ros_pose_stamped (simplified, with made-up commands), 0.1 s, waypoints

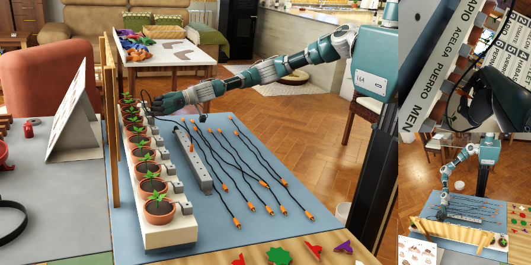R 748 -362 929, 75 -59 -29, 62 79 0, 0, tips 18 36 106, 19 56 108, 7 46 62, -10 44 55, -22 42 51. Base. Camera 998 841 1414, -32 -85 -42, -94 33 5
pose: {position: {x: 0.7481, y: -0.3624, z: 0.9287}, orientation: {x: 0.261, y: 0.759, z: -0.196, w: 0.564}}
gripper: {position: 0.0000}
thumb: {thumb_x: 0.0180, thumb_y: 0.0360, thumb_z: 0.1056}
index: {index_x: 0.0186, index_y: 0.0559, index_z: 0.1076}
middle: {middle_x: 0.0065, middle_y: 0.0455, middle_z: 0.0622}
ring: {ring_x: -0.0100, ring_y: 0.0436, ring_z: 0.0555}
little: {little_x: -0.0219, little_y: 0.0421, little_z: 0.0507}
base: {forward: 0.0000, left: 0.0000, turn_left: 0.000}

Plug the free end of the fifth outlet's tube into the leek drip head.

pose: {position: {x: 0.7470, y: -0.3621, z: 0.9200}, orientation: {x: 0.262, y: 0.758, z: -0.194, w: 0.565}}
gripper: {position: 0.0005}
thumb: {thumb_x: 0.0212, thumb_y: 0.0534, thumb_z: 0.0952}
index: {index_x: 0.0224, index_y: 0.0393, index_z: 0.0963}
middle: {middle_x: 0.0066, middle_y: 0.0452, middle_z: 0.0624}
ring: {ring_x: -0.0102, ring_y: 0.0432, ring_z: 0.0553}
little: {little_x: -0.0221, little_y: 0.0420, little_z: 0.0511}
base: {forward: -0.0001, left: 0.0000, turn_left: -0.001}
